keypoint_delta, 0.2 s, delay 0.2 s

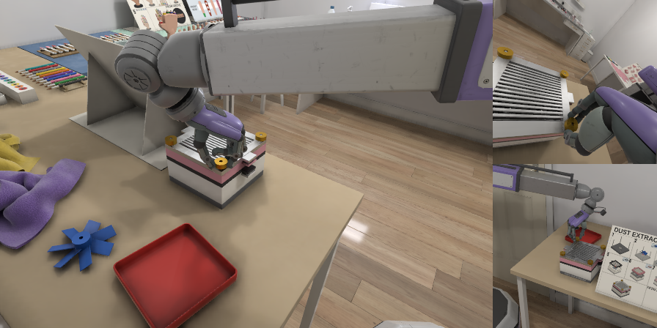R -33 337 479, 0 100 0, 94 0 35, 19, tips 15 29 122, 24 64 123, 6 63 124, -8 31 78, -18 32 70. Base. Camera 1216, 3 58 81, 100 -5 0

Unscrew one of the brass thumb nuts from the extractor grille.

R500500500520500499479500502t502519493i498490497m499488495r500498494l502498493 B500500500
